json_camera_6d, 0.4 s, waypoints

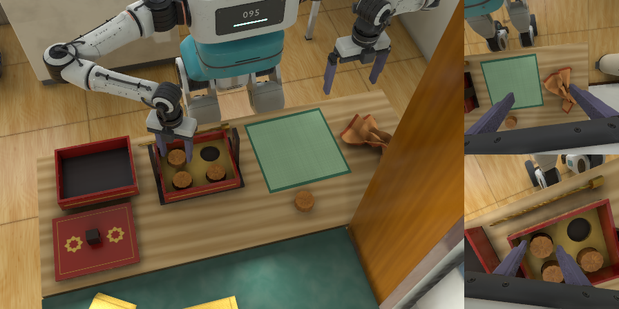R -163 -1 1407, -1 55 83, 96 23 -14, 68. L 327 -197 1327, 0 55 84, 96 -23 16, 128. Base. Camera 1227, 1 -55 -84
{"right": {"position": [-0.163, -0.001, 1.407], "rotation": [0.267, -0.804, 0.532, 0.964, 0.227, -0.141], "gripper": 0.068}, "left": {"position": [0.327, -0.197, 1.327], "rotation": [-0.283, -0.803, 0.525, 0.959, -0.234, 0.159], "gripper": 0.128}, "base": [0.000, 0.000, 0.000]}

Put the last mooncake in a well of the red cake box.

{"right": {"position": [-0.117, -0.017, 1.353], "rotation": [0.153, -0.814, 0.561, 0.988, 0.126, -0.087], "gripper": 0.068}, "left": {"position": [0.327, -0.197, 1.327], "rotation": [-0.283, -0.803, 0.525, 0.959, -0.234, 0.159], "gripper": 0.128}, "base": [0.000, 0.000, 0.000]}
